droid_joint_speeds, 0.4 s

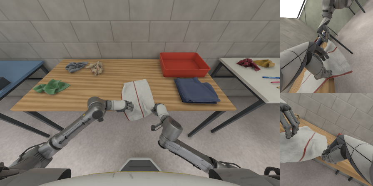R joints 2 32 -54 128 -31 -64 71, 478 -102 30, 41 19 -89, 91 1 42, 0, tips 18 47 134, 26 55 136, 9 54 136, -11 51 132. L joints 11 39 -33 128 60 -53 -40, 489 92 24, 30 -30 -91, -8 94 -33, 43, tips 14 -21 134, 25 -80 136, 7 -81 135, -12 -81 132. Torso joints 727. Base. Head 0 49. Camera 131 0 623, 66 0 -75, 0 -100 0

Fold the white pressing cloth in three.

[0.00, 0.00, 0.00, 0.00, 0.00, 0.00, 0.00, 1.00, 0.000, 0.000, 0.000, 0.000, 0.000, 0.000, 0.000, 0.000, 0.000, 0.000, 0.000, 0.000, 0.02, 0.02, 0.02, 0.05, 0.00, -0.03, 0.06, 0.59, 0.000, 0.000, 0.000, 0.000, 0.000, 0.000, 0.000, 0.000, 0.000, 0.000, 0.000, 0.000, 0.000, 0.000, 0.000, 0.000, 0.00, 0.00]
